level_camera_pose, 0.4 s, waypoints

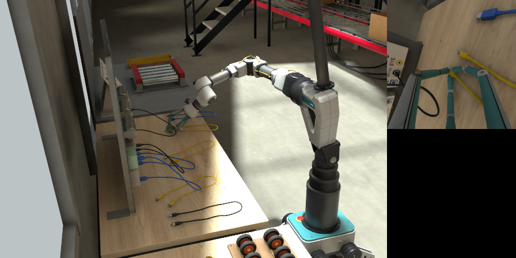R -196 975 2058, -75 66 4, 66 75 -3, 10, tips 0 -12 198, 11 2 199, -10 2 199. Base. Camera 986, -3 43 90, 100 7 0
R451744764425566504566575497010t500500500i500500500m500500500 B500500500

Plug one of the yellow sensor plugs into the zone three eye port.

R461731764426567504567575497000t500508498i485496495m515495495
